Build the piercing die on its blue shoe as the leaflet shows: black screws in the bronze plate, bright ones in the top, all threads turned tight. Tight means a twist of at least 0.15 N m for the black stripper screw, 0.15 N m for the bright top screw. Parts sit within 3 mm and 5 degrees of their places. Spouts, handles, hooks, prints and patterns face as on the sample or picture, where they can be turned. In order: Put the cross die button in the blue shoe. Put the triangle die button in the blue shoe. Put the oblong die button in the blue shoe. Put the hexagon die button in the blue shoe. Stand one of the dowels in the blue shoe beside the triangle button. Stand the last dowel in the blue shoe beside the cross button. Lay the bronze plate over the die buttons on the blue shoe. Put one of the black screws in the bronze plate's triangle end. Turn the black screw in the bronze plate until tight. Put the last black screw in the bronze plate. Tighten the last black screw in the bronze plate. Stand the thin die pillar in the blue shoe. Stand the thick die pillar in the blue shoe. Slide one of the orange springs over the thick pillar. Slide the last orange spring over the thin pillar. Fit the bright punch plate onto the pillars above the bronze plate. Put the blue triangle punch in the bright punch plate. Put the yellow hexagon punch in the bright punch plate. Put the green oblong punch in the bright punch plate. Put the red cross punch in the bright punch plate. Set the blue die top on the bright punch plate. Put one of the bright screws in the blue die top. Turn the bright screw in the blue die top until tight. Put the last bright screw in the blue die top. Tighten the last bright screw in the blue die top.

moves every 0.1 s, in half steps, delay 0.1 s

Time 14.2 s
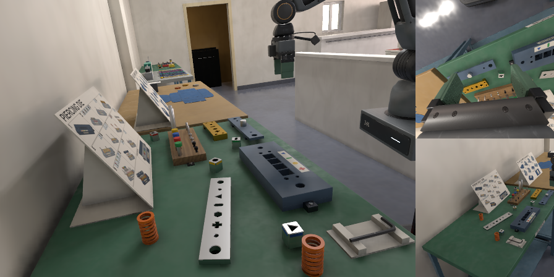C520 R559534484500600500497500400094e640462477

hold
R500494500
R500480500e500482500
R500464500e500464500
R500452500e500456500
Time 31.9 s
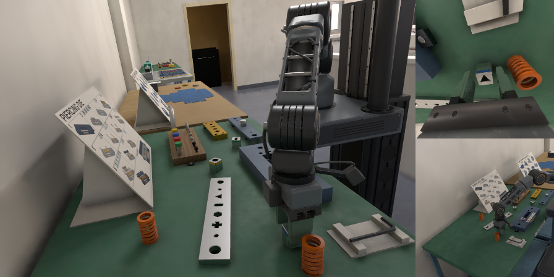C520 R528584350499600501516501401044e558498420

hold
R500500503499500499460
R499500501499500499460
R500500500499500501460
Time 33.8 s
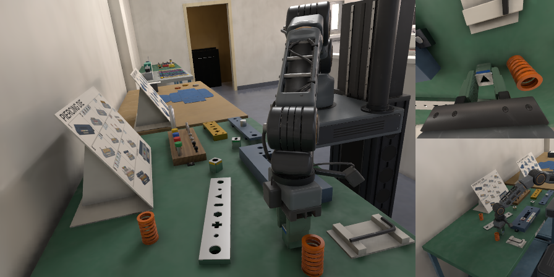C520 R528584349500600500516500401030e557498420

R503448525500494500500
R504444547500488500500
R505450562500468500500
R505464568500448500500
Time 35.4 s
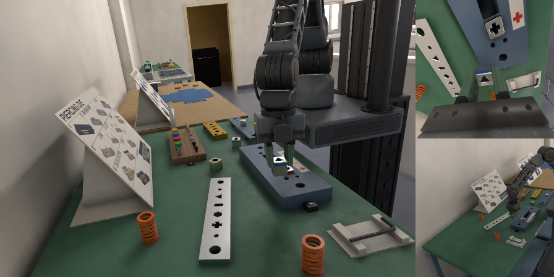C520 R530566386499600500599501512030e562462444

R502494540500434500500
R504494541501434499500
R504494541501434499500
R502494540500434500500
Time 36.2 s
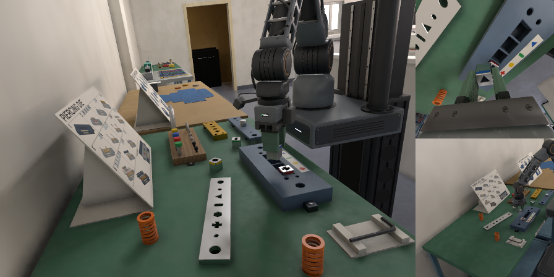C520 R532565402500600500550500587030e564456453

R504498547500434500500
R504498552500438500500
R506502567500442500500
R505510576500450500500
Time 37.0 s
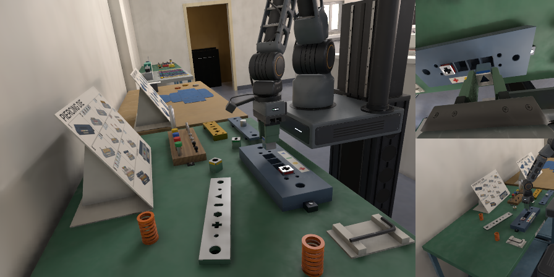C520 R533570426500600500479500598030e565451464

R500514500
R500504500
hold
hold
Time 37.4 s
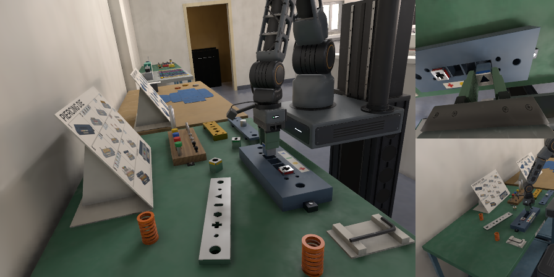C520 R533574427500600500479500598030e563453461

R499500499501500499500
R499502499501502499500
R499508499
R500510500
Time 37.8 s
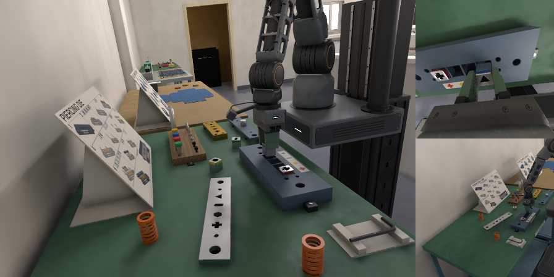C520 R533574427500600500480500598030e563453461

R500512500
R500514500
R501518501
R501528501
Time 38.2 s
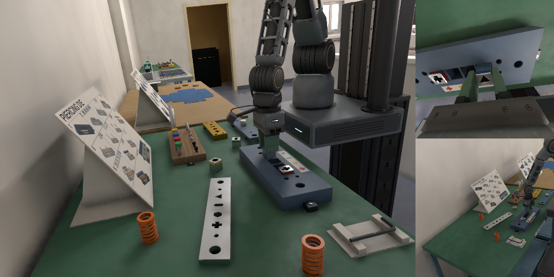C520 R533577427500600500480500598030e561455459

R501526501
R501526501
R501528501
R501526501
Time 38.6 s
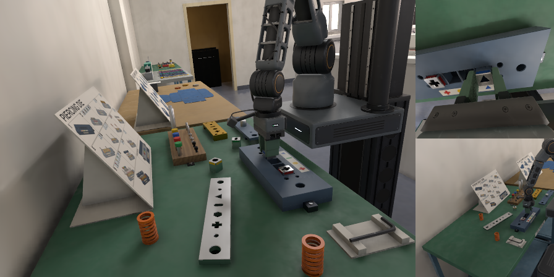C520 R533580427500600500480500598030e559456457

R501524501
R501524501
hold
hold
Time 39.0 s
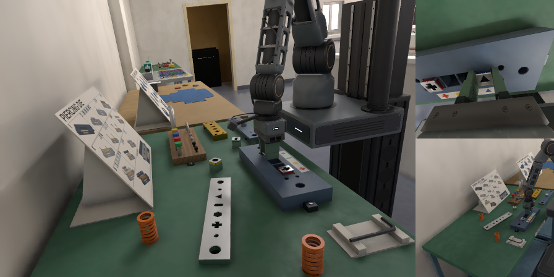C520 R533582427500600500480500598030e558457456

R501510501
R500502500500500500510
R500500500500500500506
hold
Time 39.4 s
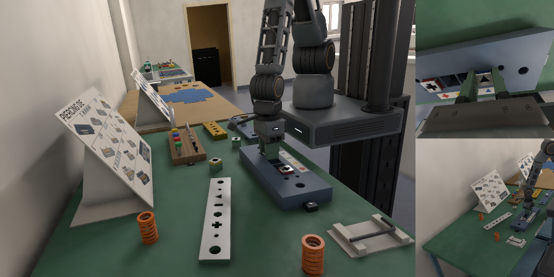C520 R533582427500600500480500598030e558457456

hold
R500496500
R500484500
R499470504500500500508
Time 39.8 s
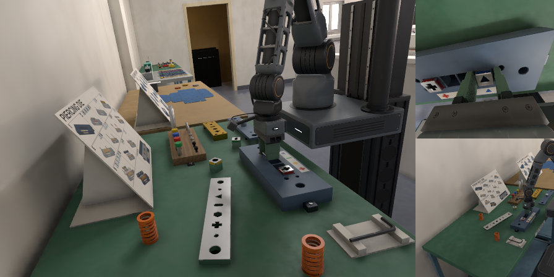C520 R533582426500600500480500598036e558457456

R491458520
R481454541501504499500
R468464570501514499500
R457476593500524500500
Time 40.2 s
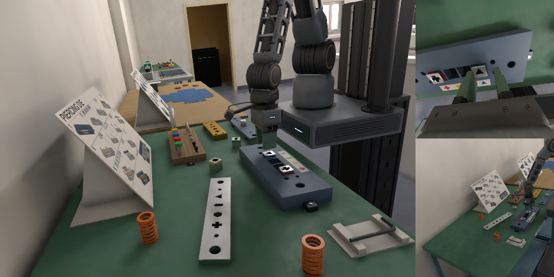C520 R531573431501600501481500598036e562452464

R451488607500530500500
R449496608501530501500
R451506604501528501500
R455514597501526501500
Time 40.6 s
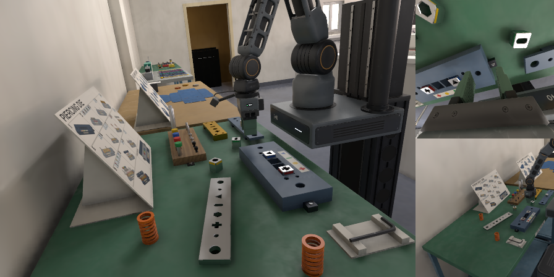C520 R521570452501600500501500600044e561449475

R465528579501518501500
R477540554
R487538527
R494530508
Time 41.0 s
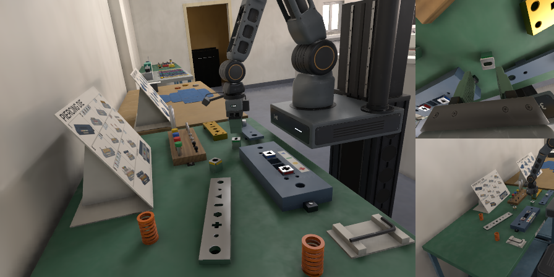C520 R513576470501600500514500599044e552453480

R499516501
hold
hold
hold
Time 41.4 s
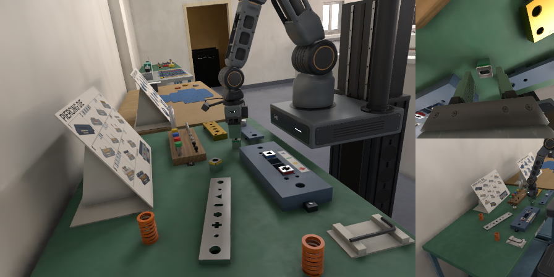C520 R513579470500600500514500599044e550454479

hold
R500502500
R499502499
hold
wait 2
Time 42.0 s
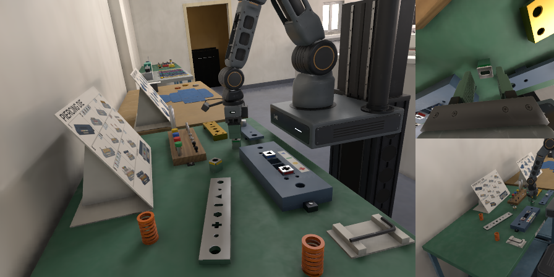C520 R513580470500600500514500599044e549454479

R501512501500502500500
R503522503
R501524501
R500518500
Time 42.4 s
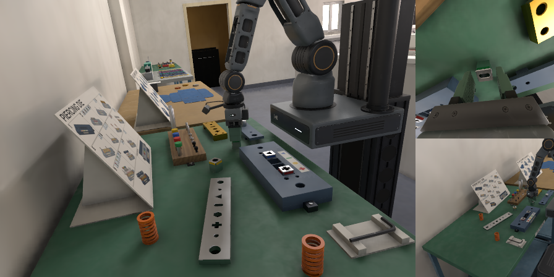C520 R513583470500600500515500599044e547455479

R500510500
R500504500
hold
R501500501499500499460
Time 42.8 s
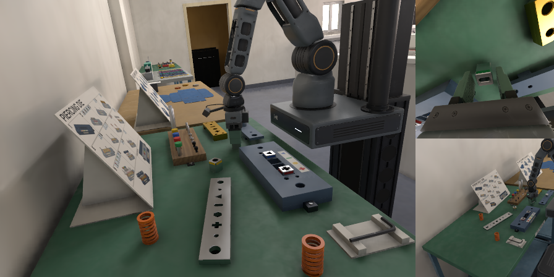C520 R513585470500600500515500599044e545457478

R500500500499500499460
R500500500500500500460
R500500500500500500460
hold
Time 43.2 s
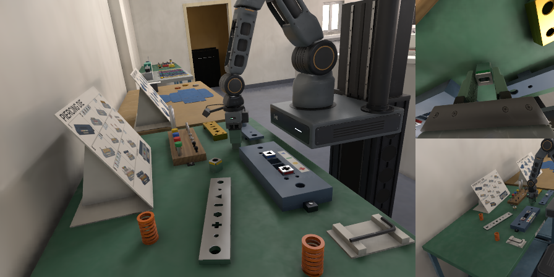C520 R513585470501600500515500599030e545457478

hold
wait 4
R500484500
R501466496
R510448479500506500500
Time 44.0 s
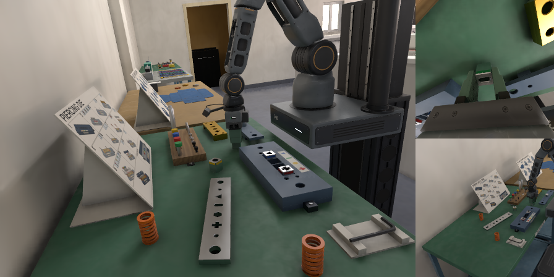C520 R513584470501600500515500599030e546456479

R517436458500514500500
R526442435500534500500
R533458423500552500500
R533472420500562500500
